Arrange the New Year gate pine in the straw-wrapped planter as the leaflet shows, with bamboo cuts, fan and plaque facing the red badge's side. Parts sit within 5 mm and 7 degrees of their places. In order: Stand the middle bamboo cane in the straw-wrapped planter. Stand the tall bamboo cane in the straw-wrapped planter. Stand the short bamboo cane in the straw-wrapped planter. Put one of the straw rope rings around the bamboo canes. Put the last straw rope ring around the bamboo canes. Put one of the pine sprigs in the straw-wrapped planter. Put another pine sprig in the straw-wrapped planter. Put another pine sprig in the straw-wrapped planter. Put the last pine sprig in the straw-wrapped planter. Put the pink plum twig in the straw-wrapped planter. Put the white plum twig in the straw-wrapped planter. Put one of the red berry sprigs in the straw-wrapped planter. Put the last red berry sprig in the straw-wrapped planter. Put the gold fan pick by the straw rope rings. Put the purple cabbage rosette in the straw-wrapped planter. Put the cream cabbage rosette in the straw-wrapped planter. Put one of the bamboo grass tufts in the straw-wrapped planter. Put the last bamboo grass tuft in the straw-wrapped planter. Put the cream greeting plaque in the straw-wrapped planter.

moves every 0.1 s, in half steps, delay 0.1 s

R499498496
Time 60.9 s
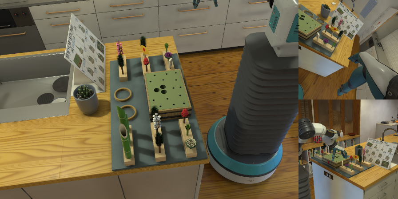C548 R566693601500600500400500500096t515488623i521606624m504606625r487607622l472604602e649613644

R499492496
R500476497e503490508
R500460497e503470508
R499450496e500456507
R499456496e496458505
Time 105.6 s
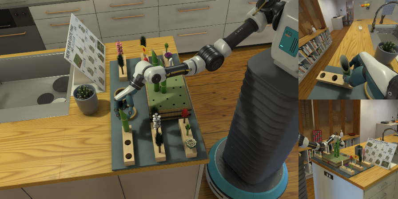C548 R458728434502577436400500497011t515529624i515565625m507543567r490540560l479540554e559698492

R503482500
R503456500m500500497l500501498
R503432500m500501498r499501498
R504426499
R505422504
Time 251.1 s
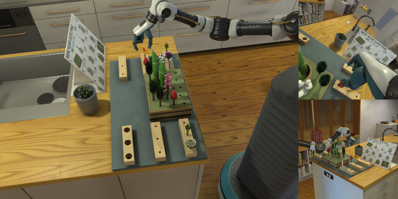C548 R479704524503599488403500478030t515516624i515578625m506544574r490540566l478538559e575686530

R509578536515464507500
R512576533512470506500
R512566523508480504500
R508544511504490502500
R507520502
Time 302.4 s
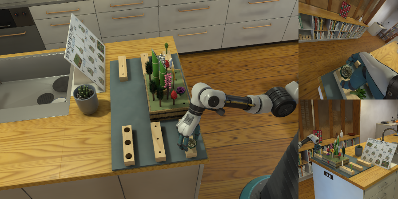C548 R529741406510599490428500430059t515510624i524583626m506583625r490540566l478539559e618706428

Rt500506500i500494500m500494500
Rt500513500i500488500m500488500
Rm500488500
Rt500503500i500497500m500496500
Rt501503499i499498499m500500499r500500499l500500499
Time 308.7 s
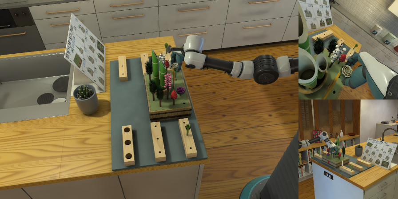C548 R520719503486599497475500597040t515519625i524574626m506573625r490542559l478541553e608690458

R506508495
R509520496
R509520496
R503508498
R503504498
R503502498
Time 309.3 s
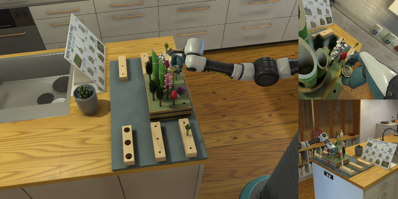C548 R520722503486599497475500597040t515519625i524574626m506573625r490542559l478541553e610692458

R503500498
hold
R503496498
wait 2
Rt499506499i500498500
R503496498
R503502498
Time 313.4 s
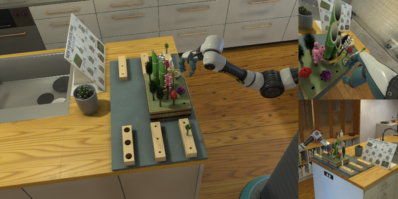C548 R532715485490599493439500579029t515525624i523568625m506569625r490540566l479539559e619709455

R522532405492460506500t500506499i500497499m500498499r500500497l500500498
R516536407492460506500t500500499i501500500m500499500r499500500l501500500
R506540411492462506500t500499500r500500501
R500546413491460504500r500500501l500500501
R494548418491460504500i500501500
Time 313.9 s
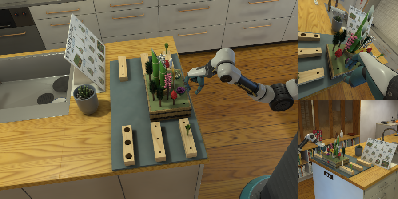C548 R536723462489598483416500554024t515528624i524567625m506567625r490540566l479539559e628720445

R489548421489460506500
R484548427491462504500
R479544434490462503500
R474544437491462502500
R472540441491464502500
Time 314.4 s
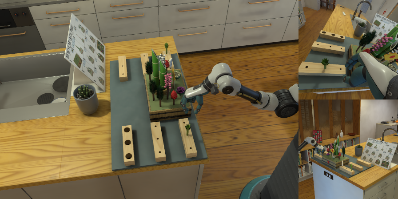C548 R533736442494596472403500522026t515526624i524568625m506567625r490540566l479539559e631723440

R476530453494472502500
R483518467497482502500
R494506482498492501500
hold
R503496498
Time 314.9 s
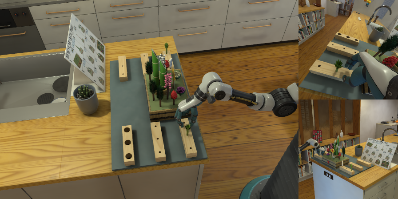C548 R528743432500595468400500501026t515526624i524568625m506567625r490540566l479539559e628720439

hold
hold
R501500487
R501504474
R501506467
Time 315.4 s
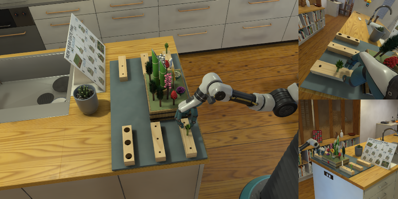C548 R528744431500595467400500501026t515526624i524568625m506567625r490540566l479539559e628720439

R501504467501498502500
R501504472
R502502476
R504500485
hold
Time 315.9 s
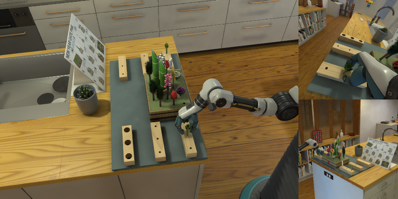C548 R527746424500595468400500500026t515526624i524568625m506567625r490540566l479539559e629720434

hold
Rt500505500i500495500m500495500
hold
Ri500495500m500495500
Rt500504500i500495500m500495500
Rt500504500i500495500m500495500
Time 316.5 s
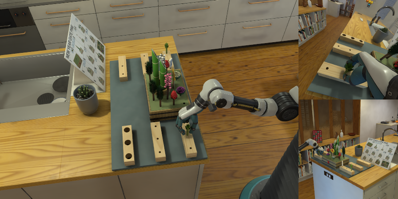C548 R527746424500595468400500501017t515531624i524563625m506562625r490540566l479539559e629720433

Ri500494500m500495500
Rt500504500i499494500m500495500
Rt500504500i499494500m500495500
Rt500499500i500494500m500495500
R500498497t500502499i500499499m500499499
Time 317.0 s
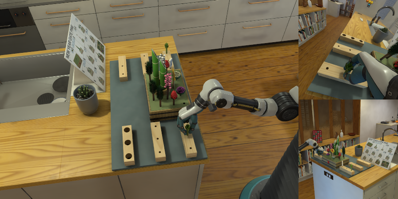C548 R527746424500595468400500501005t515535625i524555626m506555625r490540566l479539559e629720433

Rt501507498i499498499m500499499r500500499l500500499
Rt501513496i498496498m499498498r500500497l501500497
Rt501513496i499496498m499497498
R502496499t501513496i499495498m500497498r500500497
Rt502512497r500500497l501500498
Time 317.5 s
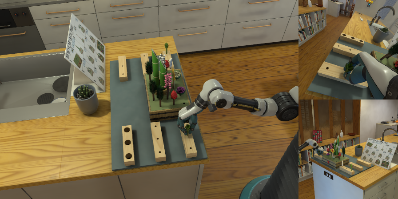C548 R528746424500595468400500500001t515536624i523553625m506551624r490540563l479539557e629720433

Rt502511497l501500498
Rr500500497l500500498
Ri499494498r500500497l500500498
R500482497
R500454497r500501498l500501498
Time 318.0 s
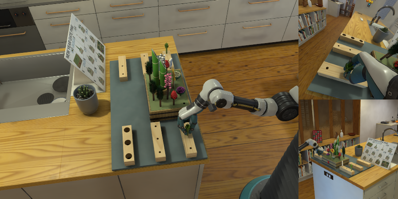C548 R528746424500595468400500500001t515537624i524554625m506551623r490540560l479539554e629720434

R500432497
R500422497
R500436497m500499500r499501498l500501499
hold
R503488498t501507498i499495498m500500501l500501499
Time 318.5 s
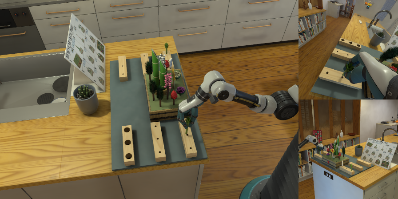C548 R527733424500595468400500501000t515538624i524554625m506550623r490541558l479540552e626717433

Rr500502499
Ri498494498
R503496500500504500500t502506498
R503486518500516500500
R503474535500530500500
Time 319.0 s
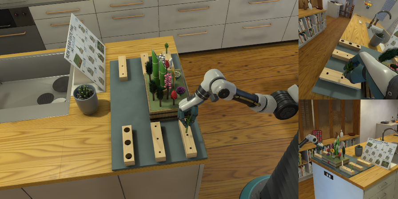C548 R527732424499595468400500501000t515538624i524554626m506550623r490543556l478541551e625716433

R504468546500538500500
R504470546500538500500
R503474545500538500500
R502476540500538500500
R503478538500540500500
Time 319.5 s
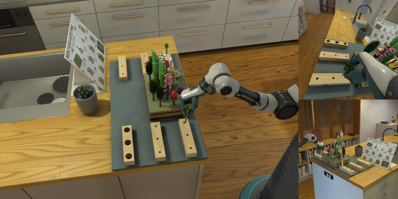C548 R527726435490594469405500531000t515538624i524554626m506550623r490543556l478541551e626717434

R504478536500540500500
R503480535502538499500
R503480535502538499500
R503484530501538502500
R503488528501540502500
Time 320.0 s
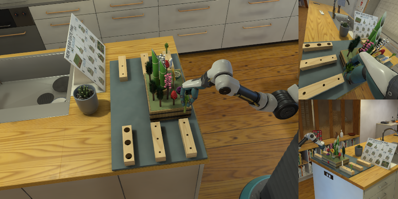C548 R527721445480594474420500561000t515538624i524554626m506550623r490543556l478541551e625716433

R503490525500540500500
R505488524502540499500
R504490522502538499500
R503492520500540500500
R502494516500540500500
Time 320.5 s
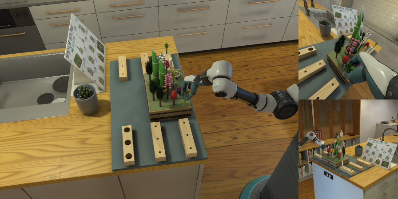C548 R527719452473595482446500584000t515538624i524554626m506550623r490543556l478541551e624714431

R502496513500538500500
R504496512502538499500
R503498510502538499500
R502496509500540500500
R503498508500540500500
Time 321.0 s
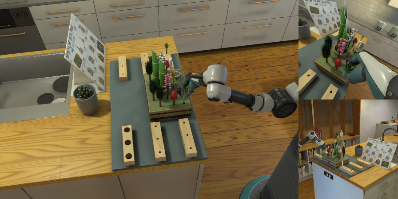C548 R527719457469595492477500597000t515538624i524554626m506550623r490543556l478541551e620710430

R503498508500540500500
R504500505502538499500
R502500503500538500500
R501502502500538500500
R501502502500538500500
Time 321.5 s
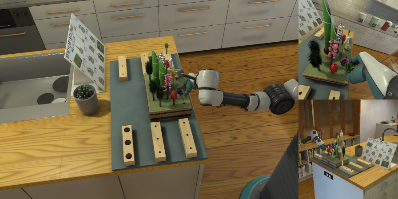C548 R527720459468595503511500599000t515538624i524554626m506550623r490543556l478541551e615702429

R502502503500540500500
R501500502500540500500
R503502500500538500500
R503504498500528500500
R503508498500516500500
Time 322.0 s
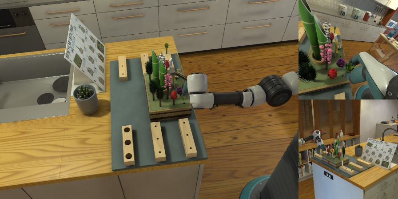C548 R527721461471595514544500590000t515538624i524554626m506550623r490543556l478541551e609690430

R503506498500508500500
hold
Rt503507498i498493497m500501501
hold
hold
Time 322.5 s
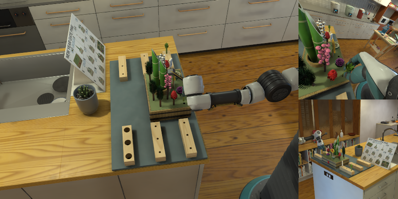C548 R527723461472595517551500586000t515538624i524554626m506550623r490543556l478541551e607685430

R505510496
R508522497
R508522497
R503510498
R503504498
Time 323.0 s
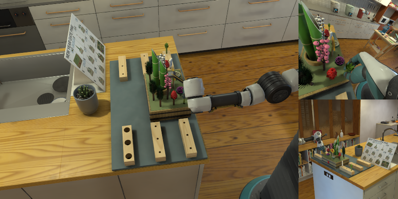C548 R528727461472595516551500586000t515538624i523554625m506550624r490543556l478541551e608687430

R503504498
R503502498
hold
hold
R502502503493500500500
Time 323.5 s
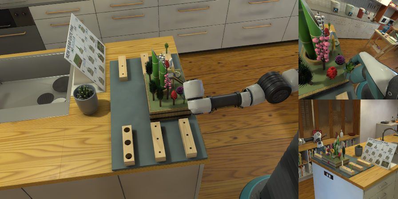C548 R528728461472595516551500586000t515538624i523554625m506550624r490543556l478541551e608687430

R502510506487500499500
R502528506489500498500
R503538500
R503534498
R503522498t501505498i499495498m500501500
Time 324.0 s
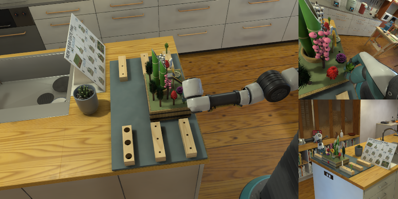C548 R528734462473596510551505586000t515538624i523554625m506550624r490543556l478541551e608687432

Rt500502499i500498499
Rt500499500i500501500
Rt500497500i500503500m500503500
Rt501495500i500505500m500505500
Rt500491500i500510499m500515501r500498504l500499502
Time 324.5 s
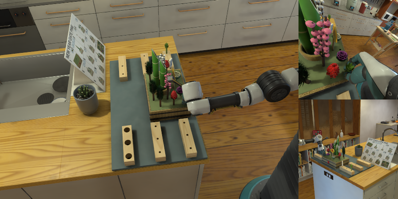C548 R527737461473596510551505586002t515536624i524556626m506550623r490543556l478541551e608687432

R503498498t500494501i500508500r500499504l501498505
Ri500505500m500509501r500498507l500499504
Rm500502501
Ri500499500r500500504l500500502
Rr500500502
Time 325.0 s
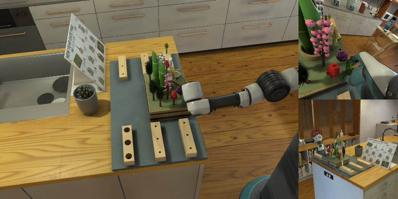C548 R527737461473596510551505586021t515529625i524565625m506565625r490541562l478540556e608687432

Rr500500502
Rl500500502
Rr500500502
R512492493t500497499i500503500m500503500
R528488484l501500501
R542486476t500498500
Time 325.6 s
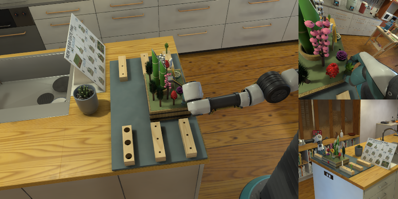C548 R528737461473596510551505586022t515528624i524565625m506565625r490541566l478540559e608688432

R539486479
R528488484l500499501
R520492493500500497500
R516494501
R523490525499498496500
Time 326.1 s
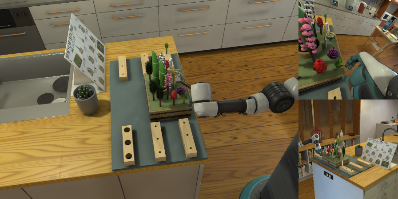C548 R536735457474596510551505586026t515527625i524567625m506567625r490541566l479539560e614700429

R535486554501496494500
R543486582502496496500
R542486598504494499500
R538486606
R535486608503494500500
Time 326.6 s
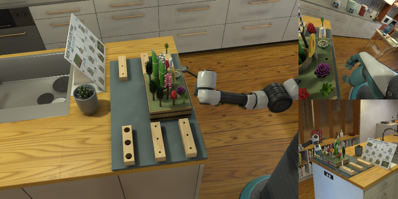C548 R544732475475596510548503588026t515527625i524567625m506567625r490541566l479539560e619709437

R531486609503496500500
R529486610503496500500
R526484610503496498500
R525484608
R523484605500498497500
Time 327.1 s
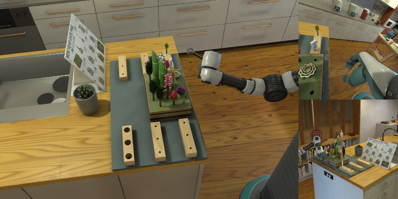C548 R551730503476596511544501590026t515527625i524567625m506567625r490541566l479539560e623715456

R522486601500500497500
R515488571500500497500
R509490533
R502494503
hold
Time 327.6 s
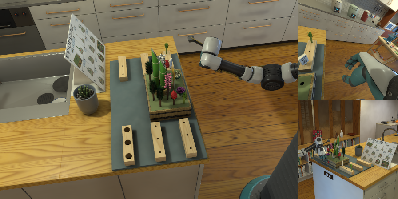C548 R554728521478597511544500590026t515527625i524567625m506567625r490541566l479539560e625712470

hold
hold
B499497503
B497493507
B494488511
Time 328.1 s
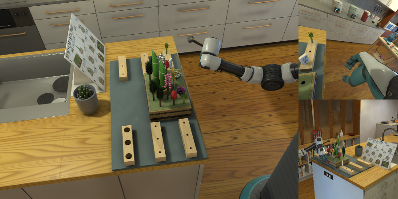C548 R554728520477597511543500590026t515527625i524567625m506567625r490541566l479539560e625712470

B492483514
B491479518
B489476522
B488472526
B487468529
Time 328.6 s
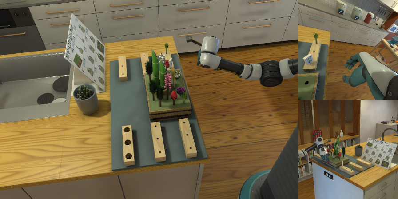C548 R551728523477597509537500593026t515527625i524567625m506567625r490541566l479539560e625712476

B485466531
B484462533
B483460535
B483459537
B482458538
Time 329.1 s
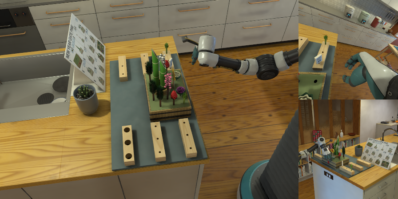C548 R544728525476597506526500597026t515527625i524567625m506567625r490541566l479539560e623712488

B482457538
B482457538
B482458538
B482458538
B484460536
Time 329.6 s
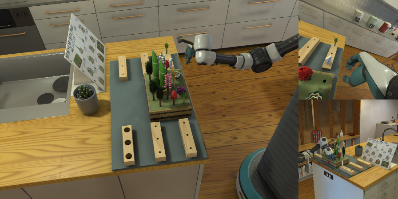C548 R535728526475597503511500599026t515527625i524567625m506567625r490541566l479539560e619712501

B484461535
B484464532
B486467529
B487469527
B489474524
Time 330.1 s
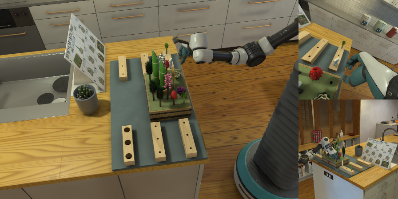C548 R528728527475597500499500600026t515527625i524567625m506567625r490541566l479539560e615712512

B490478521
B492482517
B493485513
B496490508
B498495504
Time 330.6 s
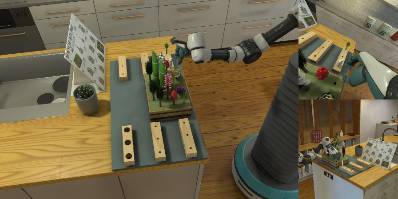C548 R524728526475597498492500600026t515527625i524567625m506567625r490541566l479539560e611712518

hold
hold
hold
hold
hold
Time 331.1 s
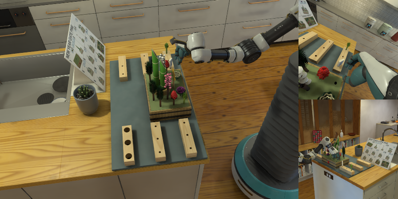C548 R524728526475597498492500600026t515527625i524567625m506567625r490541566l479539560e611712518

hold
hold
hold
hold
R502498536500498500500
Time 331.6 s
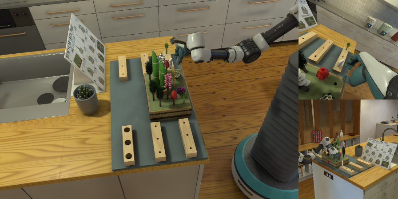C548 R524728527475597498492500600026t515527625i524567625m506567625r490541566l479539560e611712519

R500502577500496500500
R499504603
R501508606
R501510603500500497500
R499512600
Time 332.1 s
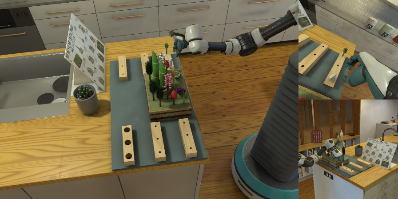C548 R523730547476597497490500600026t515527625i524567625m506567625r490541566l479539560e611714534

R497518597502502496500
R493524595502502496500
R485528581500500497500
R478528561500496500500
R479522535
